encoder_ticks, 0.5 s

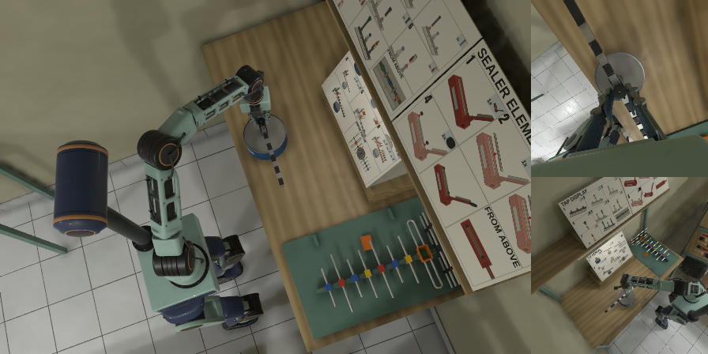R joints -71 39 -41 82 26 68 132, 425 391 194, 0 0 -100, 97 -26 0, 28. Torso joints 386. Base. Camera 370 -372 1782, 0 33 -94, 94 -32 -11
1241,2491,1584,2986,2348,2825,3548,28,386,0,0,2048

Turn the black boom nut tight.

1242,2490,1586,2990,2346,2822,3540,39,386,0,0,2048
